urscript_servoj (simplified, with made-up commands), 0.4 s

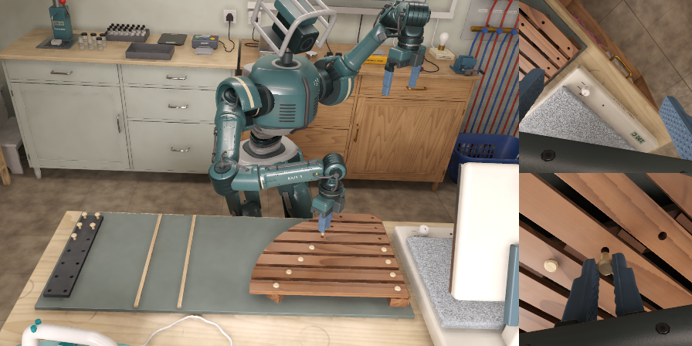R joints 70 39 -66 98 76 -103 38, 479 -184 97, 0 0 -100, -27 96 0, 15. L joints 152 19 -122 75 -35 102 -135, 414 117 451, 1 0 -100, 0 100 0, 110. Torso joints 408. Base. Camera 1175 -984 952, -66 52 -55, 59 81 5
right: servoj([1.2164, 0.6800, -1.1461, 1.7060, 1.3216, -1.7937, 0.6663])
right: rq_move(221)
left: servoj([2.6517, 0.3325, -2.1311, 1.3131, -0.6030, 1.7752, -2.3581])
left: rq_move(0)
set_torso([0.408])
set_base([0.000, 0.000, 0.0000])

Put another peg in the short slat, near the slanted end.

right: servoj([1.2080, 0.6813, -1.1504, 1.7091, 1.3136, -1.7866, 0.6676])
right: rq_move(255)
set_base([0.000, 0.000, -0.0004])
